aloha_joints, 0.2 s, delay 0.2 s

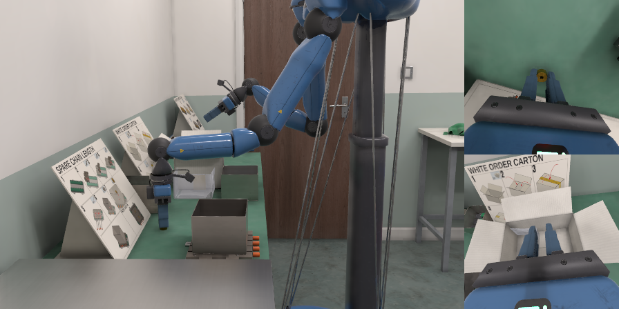R joints 22 -12 137 24 -75 156, 485 -287 266, 82 9 -57, 11 -99 0, 19. L joints 14 25 63 0 -89 -2, 569 340 24, 0 0 -100, -22 98 0, 21. Torso joints 791. Base. Camera 292 1748 512, 4 -98 -19, -100 -4 -1
[0.248, 0.439, 1.106, -0.004, -1.546, -0.026, 0.23, 0.390, -0.215, 2.394, 0.422, -1.300, 2.716, 0.20, 0.791, 0.000, 0.000, 0.000]

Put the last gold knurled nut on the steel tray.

[0.258, 0.413, 1.252, -0.009, -1.657, 0.092, 0.01, 0.391, -0.216, 2.395, 0.423, -1.301, 2.716, 0.20, 0.791, 0.000, 0.000, 0.000]
